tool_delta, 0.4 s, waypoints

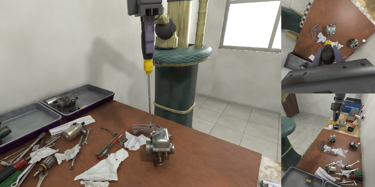R 17 67 442, 3 100 0, 16 -1 -99, 33. Camera 437, -1 41 91, 100 3 0

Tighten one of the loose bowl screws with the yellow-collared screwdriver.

R503497505500500404490
